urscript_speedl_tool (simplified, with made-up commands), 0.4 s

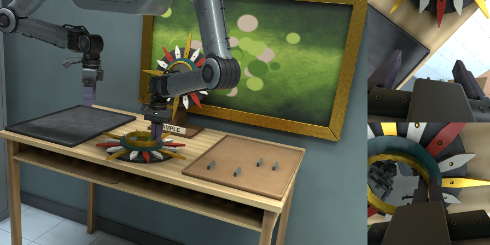R -64 497 1429, 0 100 0, 94 0 -35, 9. L -324 365 1431, -1 100 0, 9 0 -100, 94. Base. Camera 1358, 2 28 96, 100 -9 0

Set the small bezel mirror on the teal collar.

right: speedl(in_tool([0.000, -0.001, -0.001, 0.00, 0.00, 0.00]), a=5)
right: rq_move(193)
left: speedl(in_tool([0.000, 0.000, 0.000, 0.00, 0.00, 0.00]), a=5)
left: rq_move(0)
set_base([0.000, 0.000, 0.000])
